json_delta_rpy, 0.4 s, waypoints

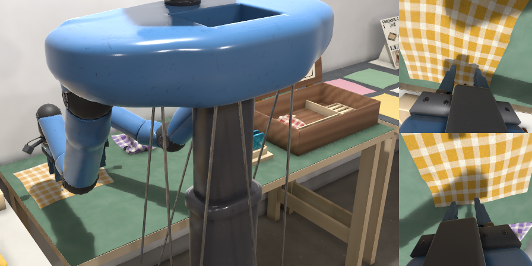R 600 -6 852, 7 -1 -100, 100 -1 7, 41. L 599 149 852, 7 0 -100, -100 1 -7, 44. Base. Camera -866 615 1678, 73 -54 -42, -59 -80 -1

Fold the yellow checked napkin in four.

{"right": {"position": {"x": 46.6, "y": 32.5, "z": -23.9}, "rotation": {"roll": 0.5, "pitch": 4.1, "yaw": 0.1}, "grip": 0.47}, "left": {"position": {"x": 45.0, "y": 32.3, "z": -23.5}, "rotation": {"roll": 0.3, "pitch": 4.1, "yaw": 0.0}}}
